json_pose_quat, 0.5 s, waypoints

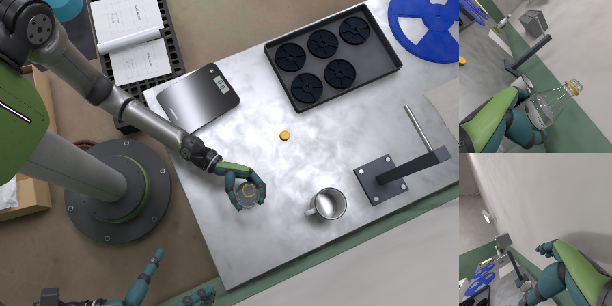R 581 -30 417, 20 89 -41, 95 -7 31, 96, tips 15 -12 123, 21 106 124, 4 106 125, -13 107 122, -28 104 102. L 622 171 102, 74 -68 0, -68 -74 0, 45, tips 15 -16 124, 21 -77 125, 4 -74 126, -12 -77 122, -27 -92 108. Camera 627 56 1071, -12 21 -97, 87 49 0
{"right": {"position": [0.581, -0.030, 0.417], "rotation": [0.262, -0.555, -0.630, -0.476], "gripper": 0.096, "thumb": [0.015, -0.012, 0.123], "index": [0.021, 0.106, 0.124], "middle": [0.004, 0.106, 0.125], "ring": [-0.013, 0.107, 0.122], "little": [-0.028, 0.104, 0.102]}, "left": {"position": [0.622, 0.171, 0.102], "rotation": [0.258, 0.658, -0.254, 0.660], "gripper": 0.045, "thumb": [0.015, -0.016, 0.124], "index": [0.021, -0.077, 0.125], "middle": [0.004, -0.074, 0.126], "ring": [-0.012, -0.077, 0.122], "little": [-0.027, -0.092, 0.108]}}

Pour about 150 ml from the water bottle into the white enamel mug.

{"left": {"gripper": 0.021, "thumb": [0.019, -0.057, 0.110], "index": [0.020, -0.053, 0.120], "middle": [0.004, -0.060, 0.121], "ring": [-0.012, -0.069, 0.120], "little": [-0.027, -0.088, 0.110]}}
